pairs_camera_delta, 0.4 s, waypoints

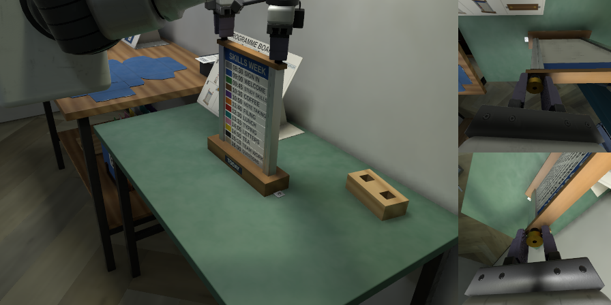R 111 -225 899, -1 87 50, 17 -49 85, 27. L -14 -326 1072, -1 87 50, 35 47 -81, 27. Camera 1337, 1 -87 -50

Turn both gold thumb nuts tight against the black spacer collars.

R: position x=+0 y=+0 z=+0 rotation rx=-0.2 ry=+17.9 rz=+10.0 grip=-9 | L: position x=+1 y=+0 z=+0 rotation rx=-0.6 ry=+17.6 rz=+10.1 grip=-8
